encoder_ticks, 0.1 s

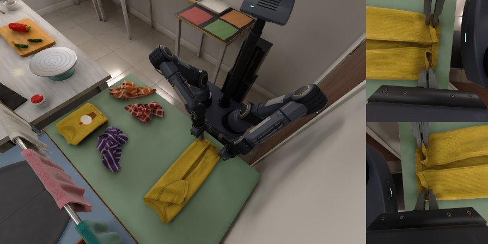R joints -1 42 48 120 -51 43 -6, 314 55 818, 0 31 -95, 100 0 0, 8. L joints 23 9 19 131 -8 41 -89, 314 189 818, 0 -31 -95, -100 0 0, 3. Torso joints 397. Base. Camera 770 219 1747, -43 -29 -86, -65 75 7
2042,2531,2599,3416,1463,2532,1974,8,2313,2156,2264,3534,1960,2511,1038,3,397,0,0,2048

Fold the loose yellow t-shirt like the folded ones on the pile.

2042,2535,2595,3411,1461,2534,1972,8,2311,2163,2263,3531,1955,2507,1042,3,397,0,0,2048
